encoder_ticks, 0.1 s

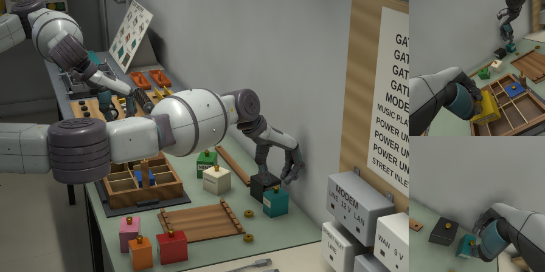R joints 127 40 -100 68 74 -55 38, 993 -304 959, 0 -1 -100, 100 -5 0, 31, tips 21 32 153, 34 84 155, 9 84 154. L joints 136 40 -95 127 64 -85 90, 642 31 1038, 1 -2 -100, -100 -1 -1, 6, tips 22 -45 153, 34 -71 155, 9 -71 155. Torso joints 375. Base. Camera 363 -1605 1708, 29 87 -40, 95 -32 -2
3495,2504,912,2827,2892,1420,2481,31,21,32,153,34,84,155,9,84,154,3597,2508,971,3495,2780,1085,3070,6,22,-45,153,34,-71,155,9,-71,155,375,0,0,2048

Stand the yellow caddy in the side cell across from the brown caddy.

3495,2503,911,2827,2891,1420,2481,31,21,31,153,34,84,155,9,84,154,3591,2470,964,3519,2778,1006,3197,0,22,-51,152,33,-69,154,8,-69,153,375,0,0,2048
